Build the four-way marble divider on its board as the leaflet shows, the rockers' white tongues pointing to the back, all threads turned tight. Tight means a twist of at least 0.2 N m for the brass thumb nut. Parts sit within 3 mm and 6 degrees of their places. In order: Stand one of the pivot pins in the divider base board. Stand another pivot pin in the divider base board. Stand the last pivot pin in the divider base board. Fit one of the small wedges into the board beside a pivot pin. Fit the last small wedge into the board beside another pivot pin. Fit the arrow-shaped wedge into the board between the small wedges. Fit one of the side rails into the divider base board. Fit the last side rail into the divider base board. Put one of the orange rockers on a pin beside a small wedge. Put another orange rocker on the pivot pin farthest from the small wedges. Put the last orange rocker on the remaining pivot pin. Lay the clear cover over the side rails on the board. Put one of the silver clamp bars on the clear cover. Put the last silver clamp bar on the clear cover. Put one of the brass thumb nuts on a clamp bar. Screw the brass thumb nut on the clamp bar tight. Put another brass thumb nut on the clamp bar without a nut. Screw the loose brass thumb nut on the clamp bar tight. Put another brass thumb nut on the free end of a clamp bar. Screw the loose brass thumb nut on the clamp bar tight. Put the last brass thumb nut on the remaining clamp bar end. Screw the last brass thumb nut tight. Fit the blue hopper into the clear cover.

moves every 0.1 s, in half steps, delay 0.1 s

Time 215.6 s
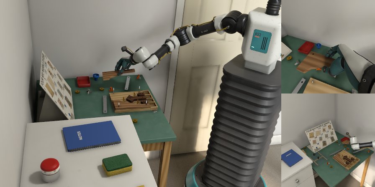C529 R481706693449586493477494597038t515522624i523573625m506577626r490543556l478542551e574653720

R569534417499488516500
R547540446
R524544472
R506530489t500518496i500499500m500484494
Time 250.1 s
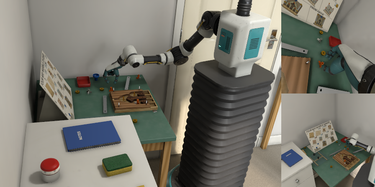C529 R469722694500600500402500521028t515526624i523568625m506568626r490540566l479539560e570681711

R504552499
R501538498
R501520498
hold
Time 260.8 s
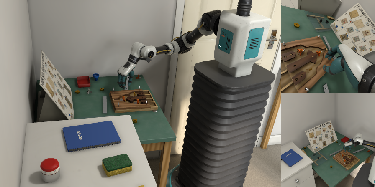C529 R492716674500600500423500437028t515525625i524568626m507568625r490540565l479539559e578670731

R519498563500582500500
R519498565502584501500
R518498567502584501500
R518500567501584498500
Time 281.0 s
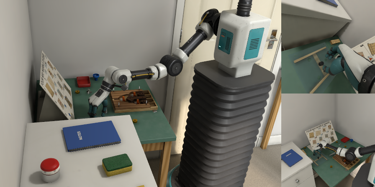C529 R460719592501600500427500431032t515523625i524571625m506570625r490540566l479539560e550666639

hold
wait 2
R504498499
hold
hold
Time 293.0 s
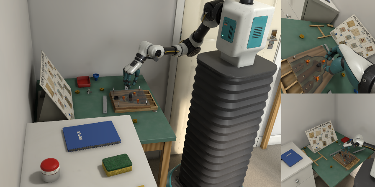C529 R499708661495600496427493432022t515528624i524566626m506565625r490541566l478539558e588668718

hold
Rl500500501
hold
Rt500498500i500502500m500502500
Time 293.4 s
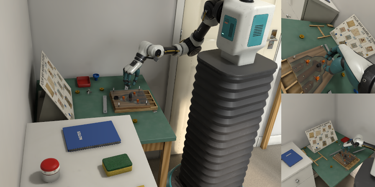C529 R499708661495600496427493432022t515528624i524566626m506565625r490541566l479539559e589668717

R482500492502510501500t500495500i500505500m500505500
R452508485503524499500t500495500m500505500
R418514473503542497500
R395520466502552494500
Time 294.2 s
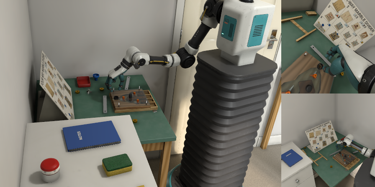C529 R474714654499600499405499470032t515523624i524570626m507571625r490541566l478539560e573674685

R456548486503524499500
R484544493502510501500
R500530500
hold
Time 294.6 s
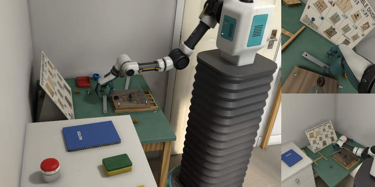C529 R462723651501600500401501489033t515523624i524570626m507571625r490541566l478539560e564670672

R502500501
hold
hold
R503518499500502500500
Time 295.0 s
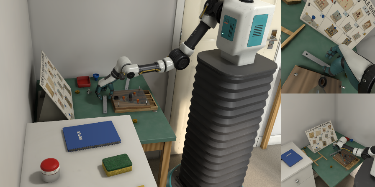C529 R463726651500600500401500489033t515523624i524570626m507571625r490541566l478539560e565671672

R503542499
R503550499
R500538500
R502518501
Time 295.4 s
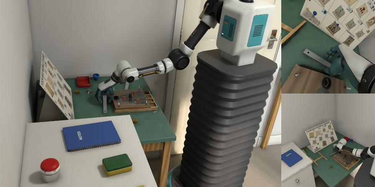C529 R463733651501600500400501490033t515523624i524570626m507571625r490541566l478539560e564670670

hold
hold
hold
hold
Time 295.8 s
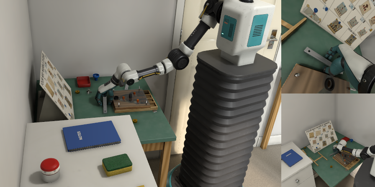C529 R463735651500600500400500490033t515523624i524570626m507571625r490541566l478539560e563670669

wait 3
Rt500505500i500494500m500495500
hold
Rt500505500i500494500m500495500
Rt500504500i500494500m500495500
Rt500504500i500494500m500495500
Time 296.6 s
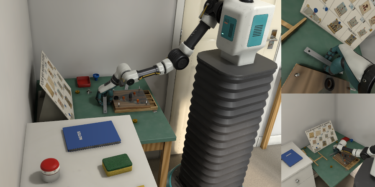C529 R463735651500600500400500490023t515528624i524565626m506566625r490541566l478539560e563670669

Rt500504500i500496500m500495500
Rt500499500i499500499m500494500
Rt500503499i499496499m500498499
Rt500505499i499495499r500500498l501500498
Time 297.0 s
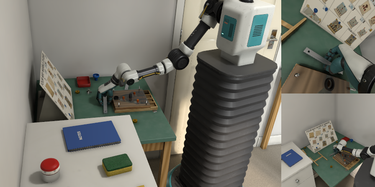C529 R462735651500600500400500490018t515529625i524562626m507561626r490541566l478539560e563670669

Rt500507499r500500497
Rl500500497
Rt500505499r500500497
hold
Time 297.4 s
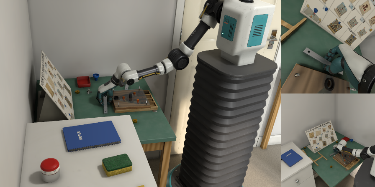C529 R463735651500600500400500490017t515529625i524560626m507561625r490540563l479539557e563670669

Rr500501498l500501498
hold
R503492499
R503464499
R504430499499498502500
R511408497499488502500
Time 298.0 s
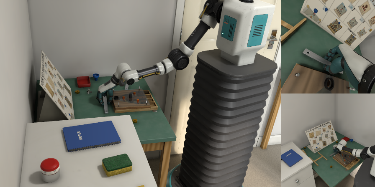C529 R463734651501600500400501490017t515529625i524560626m507561625r490541561l478540555e564670670

R523410495500474500500
R535434488500456500500
R545460485500442500500t502505499
R554484484501436498500
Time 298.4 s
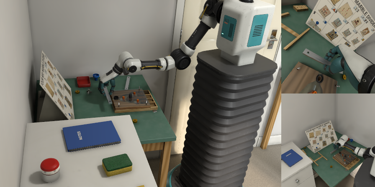C529 R466718650499600500403499475017t514529625i524560626m507561625r490541561l478540555e567672676

R554492484501434498500
R556498483500434500500
R554496482500434500500
R556498483498434499500
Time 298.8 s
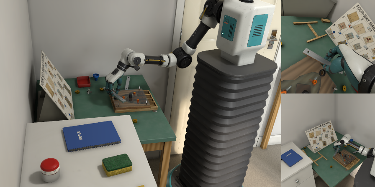C529 R476716647499600501423500436017t515529625i524560626m507561625r490541561l478540555e571673684

R554496484499434497500
R556498484499434497500
R554496482500434500500
R554498482500434500500
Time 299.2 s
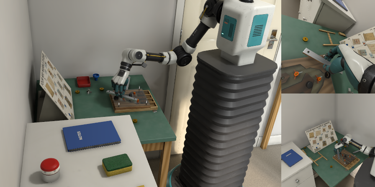C529 R487716644500600501459500409017t515529625i524560626m507561625r490541561l478540555e571672689

R552496481498436499500
R547496484499440497500
R545498485501448498500
R535502488501460498500
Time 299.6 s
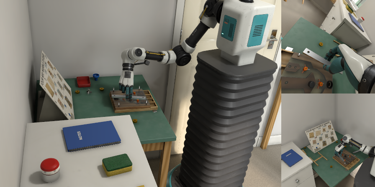C529 R497716641499600500501500400017t515529625i524560626m507561625r490541561l478540555e569672689

R526504490498472499500
R514502496500484500500
R507500498500494500500
hold
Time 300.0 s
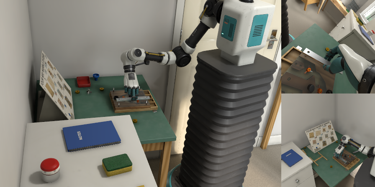C529 R502717639499600500522500403017t515529625i524560626m507561625r490541561l478540555e569672686

hold
hold
R501504498503502499500
R499510497505504497500
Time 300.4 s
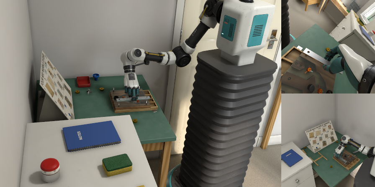C529 R502717639500600500523500403017t515529625i524560626m507561625r490541561l478540555e569672686

R501512498
R501506498
R502504501
R503504499
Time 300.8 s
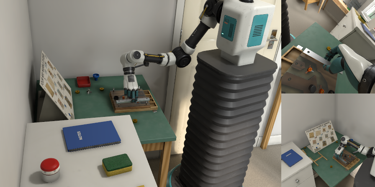C529 R502720639501600502521502402017t515529625i524560626m507561625r490541561l478540555e569672684

R503506499
R503504499
hold
R501498498
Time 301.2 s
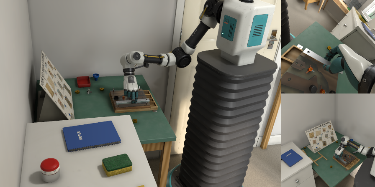C529 R502721639501600502521502402017t515529625i524560626m507561625r490541561l478540555e569672684

hold
hold
R503496499
R503500499
R503508499502502501500
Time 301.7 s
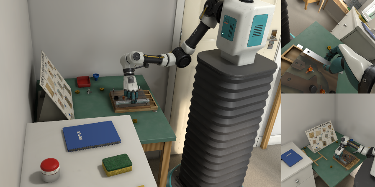C529 R502722639501600502521502402017t515529625i524560626m507561625r490541561l478540555e569672683

R502510501
R501506498
R501502498
R503500497
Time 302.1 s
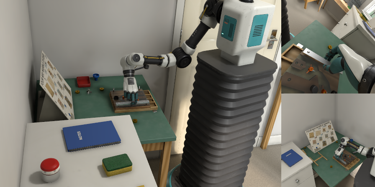C529 R502724639501600503520503402017t515529625i524560626m507561625r490541561l478540555e569673683

R504498499
R506498500
R504498501
R501500503
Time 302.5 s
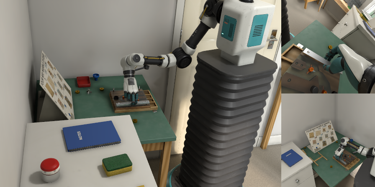C529 R502724639501600503520503402017t515529625i524560626m507561625r490541561l478540555e570673683

R499500502
R499500497
hold
R503498499
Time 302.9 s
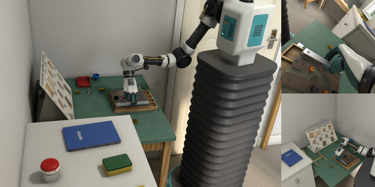C529 R502725639501600503520503402017t515529625i524560626m507561625r490541561l478540555e569673683

hold
hold
R503496499
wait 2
R503498499499500502500
hold
